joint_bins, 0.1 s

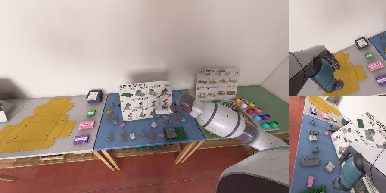R joints 19 58 -19 126 55 -61 -1, 514 -264 89, 0 -2 -100, 76 65 -2, 31, tips 22 23 153, 21 94 154, 9 54 92. L joints 119 90 -92 121 75 -66 34, 589 478 394, 1 0 -100, -100 0 -1, 36, tips 21 -30 154, 30 -86 154, 5 -87 154. Torso joints 515. Base. Camera 168 -26 712, 69 -23 -69, -32 -95 0

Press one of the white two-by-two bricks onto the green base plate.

130 120 126 127 118 123 139 59 127 124 129 128 132 129 128 128 129 128 128 128 128 128 128 128 76 128 128 128 128 128 128 128 128 128 128 128 128 128
